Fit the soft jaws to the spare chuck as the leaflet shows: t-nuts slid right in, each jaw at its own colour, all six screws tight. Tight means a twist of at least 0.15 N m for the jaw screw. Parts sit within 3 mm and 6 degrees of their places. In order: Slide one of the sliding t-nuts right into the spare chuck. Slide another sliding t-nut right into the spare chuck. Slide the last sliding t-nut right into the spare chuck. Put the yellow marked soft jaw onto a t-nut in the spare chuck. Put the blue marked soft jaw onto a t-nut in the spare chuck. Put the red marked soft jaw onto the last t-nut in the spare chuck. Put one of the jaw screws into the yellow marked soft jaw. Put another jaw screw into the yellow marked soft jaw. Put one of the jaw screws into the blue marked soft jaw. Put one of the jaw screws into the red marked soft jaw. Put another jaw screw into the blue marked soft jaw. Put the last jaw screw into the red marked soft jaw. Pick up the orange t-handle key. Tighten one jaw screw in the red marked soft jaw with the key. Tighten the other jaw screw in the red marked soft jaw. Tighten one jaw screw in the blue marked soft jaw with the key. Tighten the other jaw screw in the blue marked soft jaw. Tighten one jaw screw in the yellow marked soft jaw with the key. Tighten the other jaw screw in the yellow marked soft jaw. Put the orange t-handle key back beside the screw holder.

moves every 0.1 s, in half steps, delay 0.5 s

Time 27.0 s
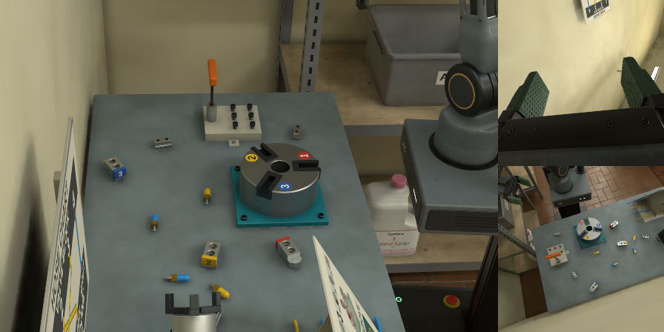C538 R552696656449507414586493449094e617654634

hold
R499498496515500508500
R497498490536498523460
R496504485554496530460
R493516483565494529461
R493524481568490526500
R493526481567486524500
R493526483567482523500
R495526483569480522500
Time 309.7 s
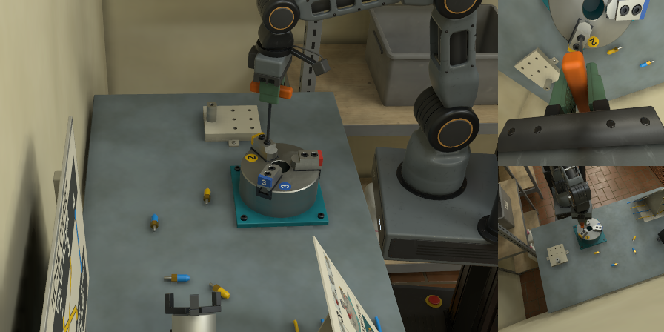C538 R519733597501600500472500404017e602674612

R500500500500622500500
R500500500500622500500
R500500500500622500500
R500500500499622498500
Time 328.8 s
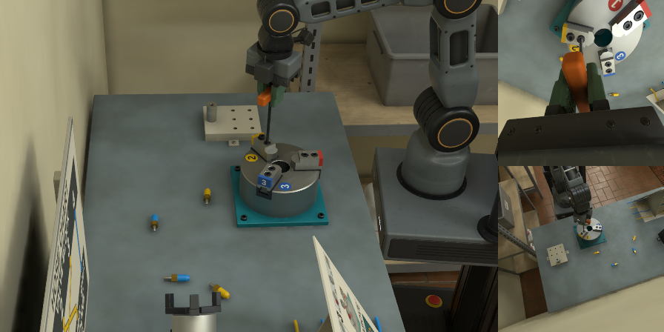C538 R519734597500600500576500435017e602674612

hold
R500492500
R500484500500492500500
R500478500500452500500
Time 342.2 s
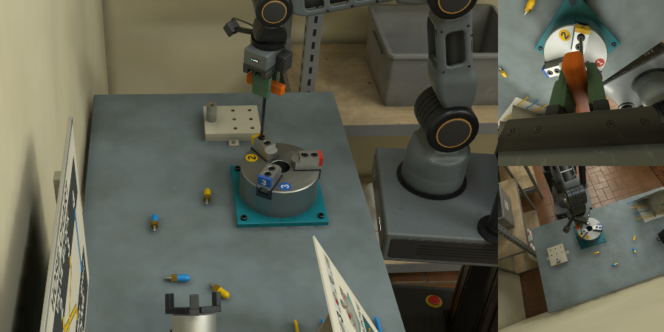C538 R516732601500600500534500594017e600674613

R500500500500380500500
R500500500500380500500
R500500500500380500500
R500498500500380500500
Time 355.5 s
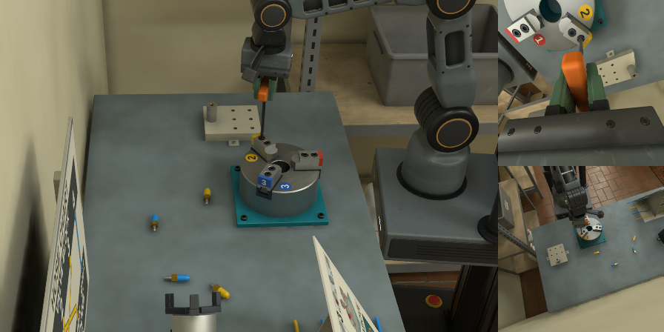C538 R516733601501600500404501526017e600674613

R501500502501618502500
R501500502501618502500
R501500502500618500500
R498500501500618500500
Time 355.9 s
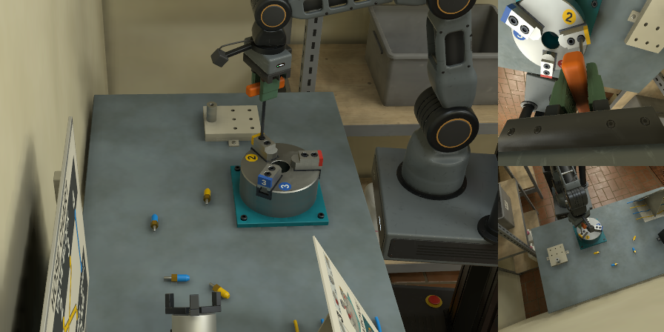C538 R516733601501600500467500595017e599674613

R500500500501618502500
R500500500501618502500
R501500502501618502500
R499500503500620500500
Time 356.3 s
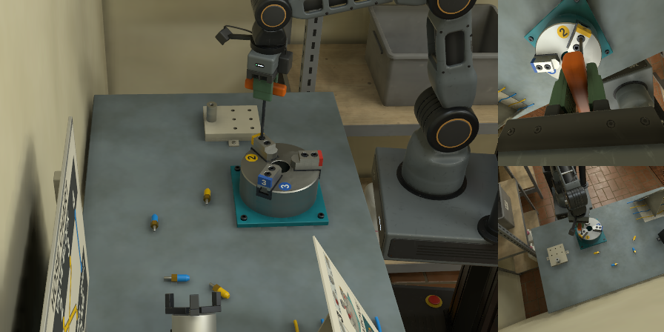C538 R516733601501600500541500591017e600674613

R500500500501620502500
R500500500501620502500
R500500500501614502500
R500500500500588500500
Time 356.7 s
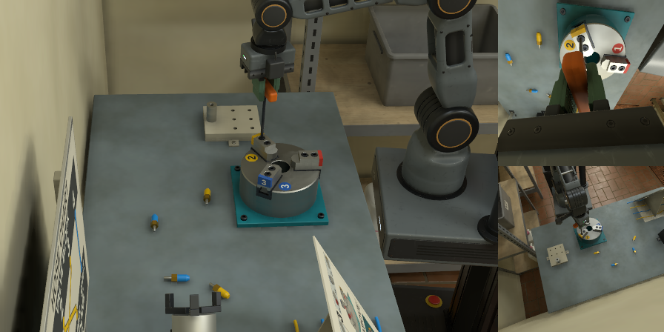C538 R516733601501600500596500528017e600674613

R500500500500458500500
R500500500500428500500
hold
hold
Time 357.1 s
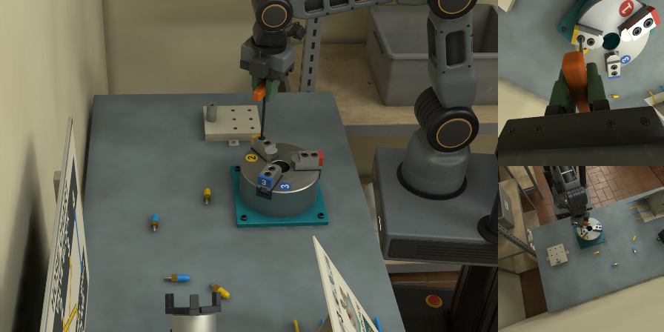C538 R516734601500600500584500445017e600674613

hold
R500492500
R499486503500494500500
R492480513500464500500
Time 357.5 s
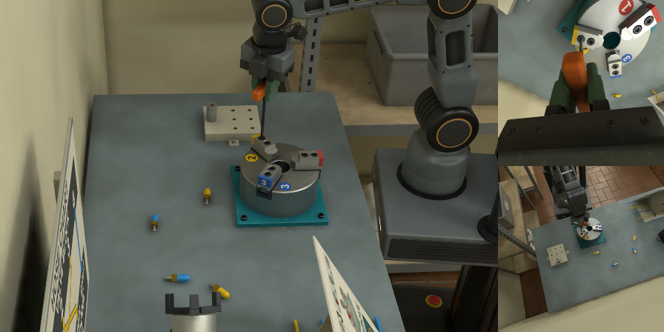C538 R516734601500600500588500452017e600674613

R483482526500430500500
R477492539500410500500
R474504544500400500500
R473510546500396500500
R471512547502394499500
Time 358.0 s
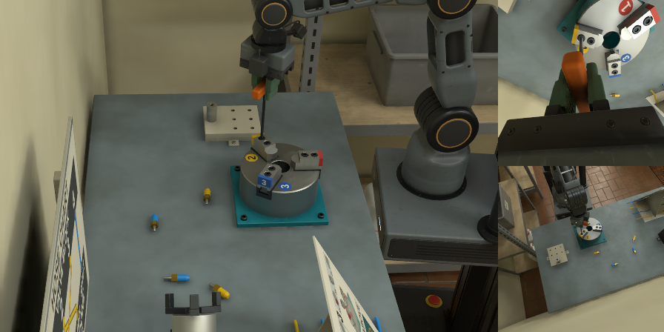C538 R516732601500600500590500456017e600674613

R471512547502394499500
R472510545500396500500
R474510542500402500500
R477508539501410502500
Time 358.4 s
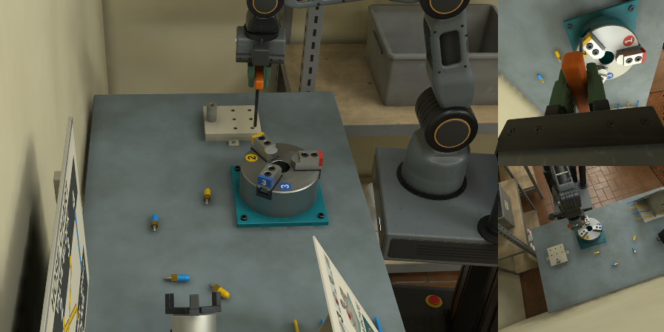C538 R512730608500600499599500512017e596675614

R479508534501420502500
R481508533500424500500
R478508536500414500500
R474510542500402500500
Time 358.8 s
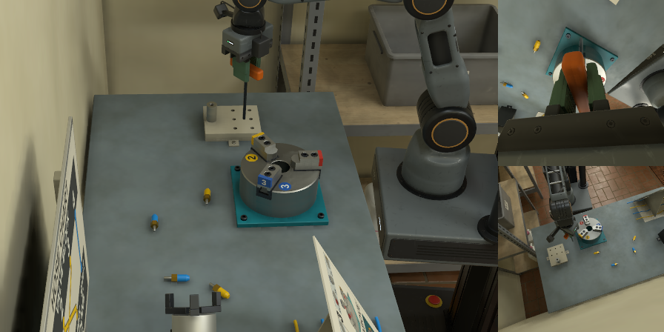C538 R506733618501600499563500578017e590677616

R473510546500396500500
R473512546500396500500
R473512546501394502500
R472510545501394502500
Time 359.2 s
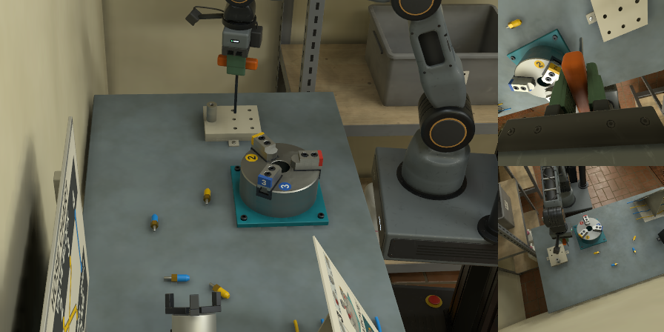C538 R501735626500600499507501600017e585678618

R472510545503396501500
R474514542502402499500
R481524531500424500500
R487528519500448500500
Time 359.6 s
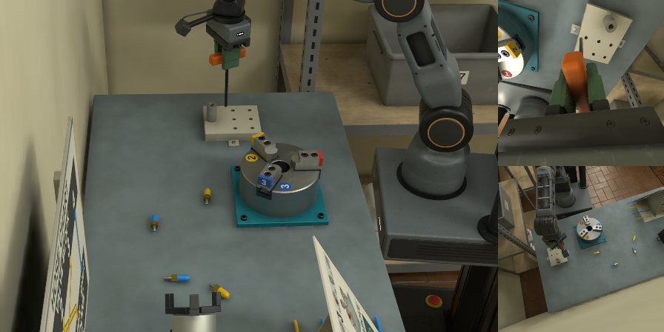C538 R495738636501600499431502572017e577683622

R495520510501474502500
hold
R502500499500498500500
hold
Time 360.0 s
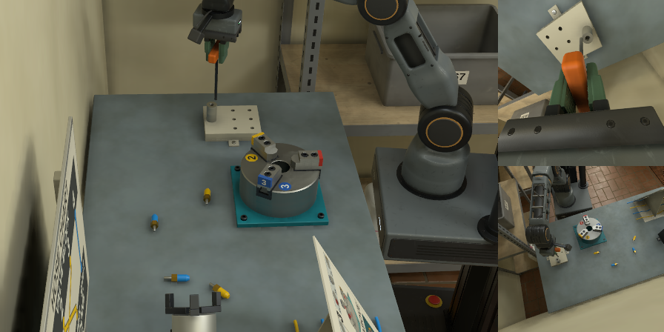C538 R490740645501600500401501515017e572686625

hold
hold
R500502500
R500506500
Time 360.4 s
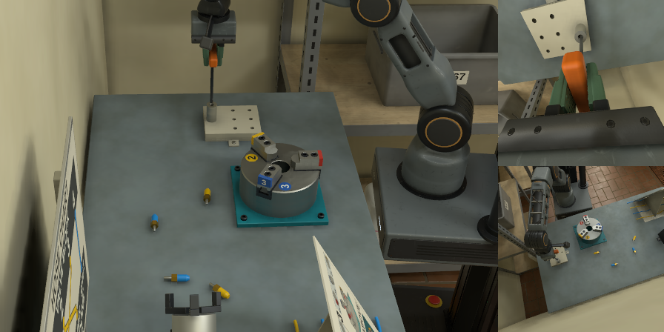C538 R488744647500600500400500491017e570687626

R500508500
R500508500
R500508500
R500506500
R500504500
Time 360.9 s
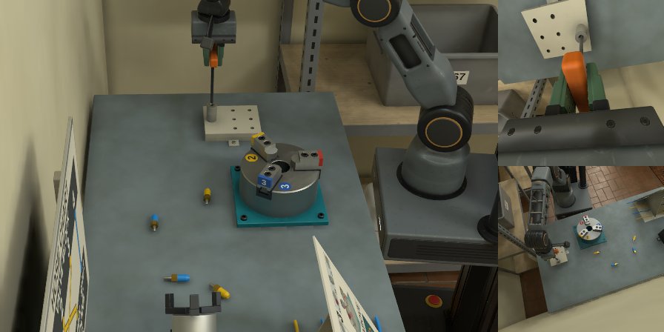C538 R488744647501600500400501491017e570688626

hold
hold
hold
R500518500
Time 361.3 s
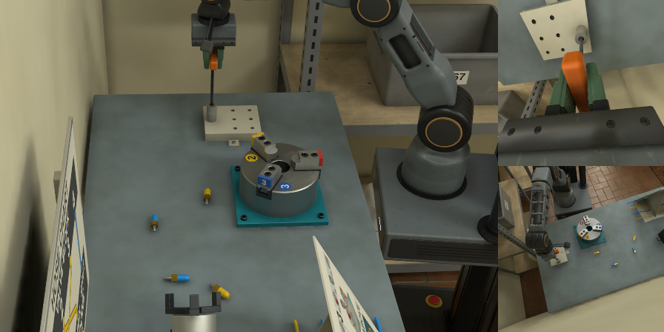C538 R488746647501600500400501491017e570688626

R500536500
R500544500
R500538500
R500524500
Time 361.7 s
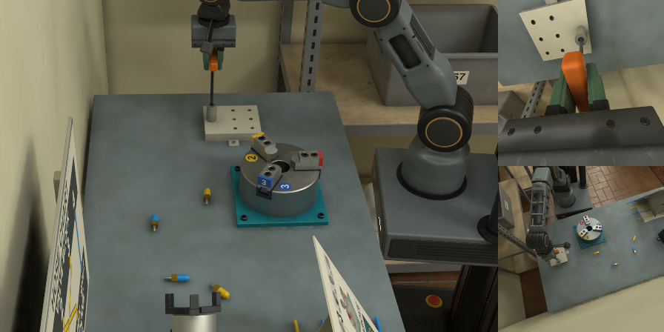C538 R488747647501600500400501491017e570688626

hold
hold
hold
R500500500500500500523
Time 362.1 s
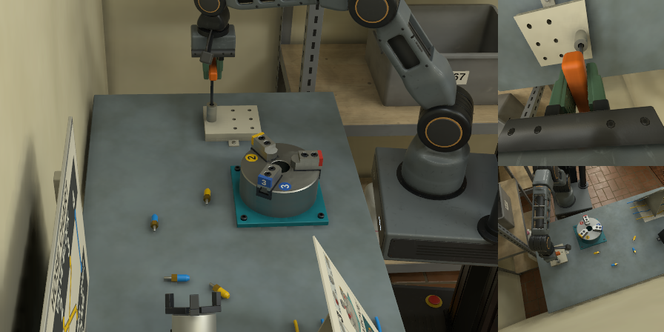C538 R488755647501600500400501491017e569688626

hold
hold
hold
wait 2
R500484500
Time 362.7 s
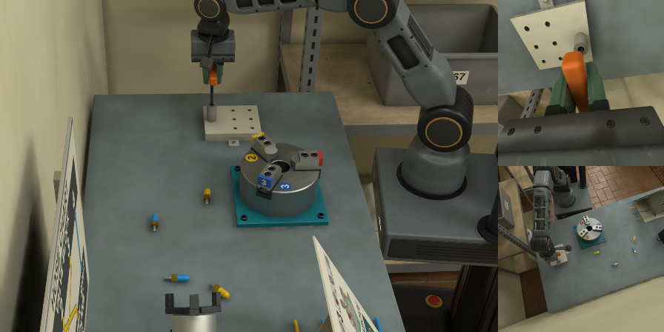C538 R488756647501600500400501491017e569689626

R500458500
R510434497502500506530
R522422495502500514500
R537424490505500523500
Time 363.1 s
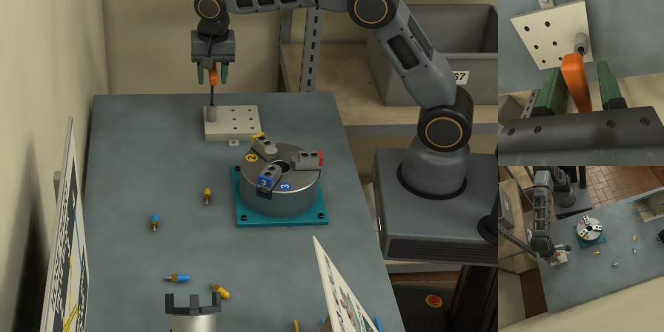C538 R488756647501600500400501491040e569689626

R549434489507500529500
R550448486507500529500
R541458489506500525500
R525474494504500518500
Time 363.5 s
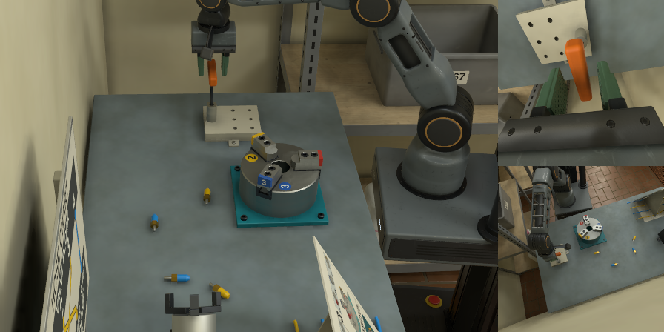C538 R489748647499600500400499491040e571687626

R511488496
R502498499
hold
hold
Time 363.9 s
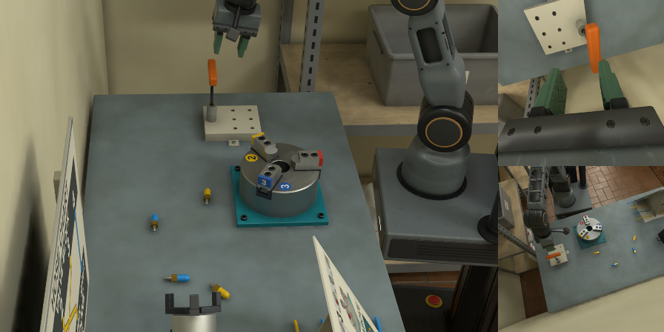C538 R499733644477597505403478490051e594676620

hold
hold
hold
hold
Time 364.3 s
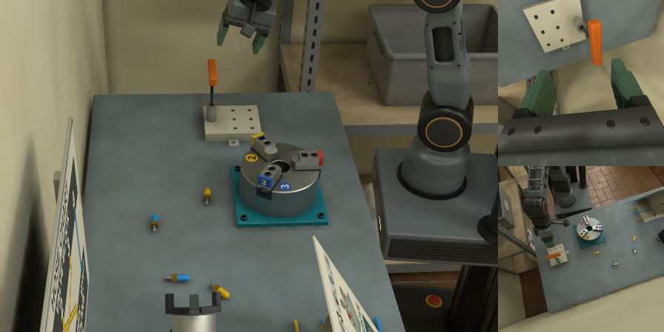C538 R501731644472596506404473490070e597675619

hold
hold
hold
hold
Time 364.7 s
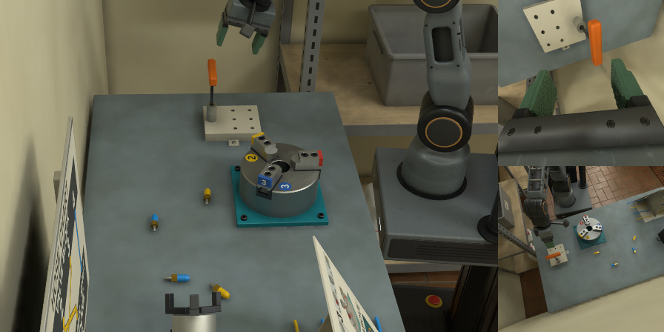C538 R501731644472596506404473490070e597675619

hold
hold
hold
hold
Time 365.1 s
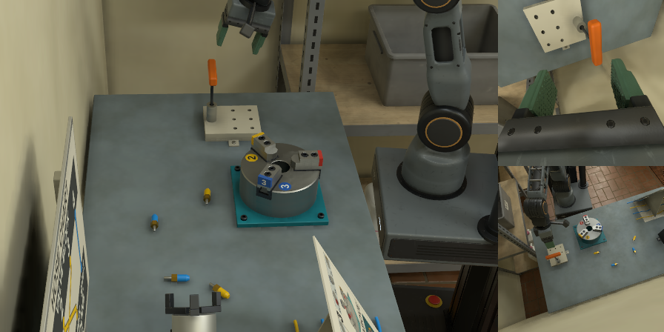C538 R501731644472596506404473490070e597675619

done
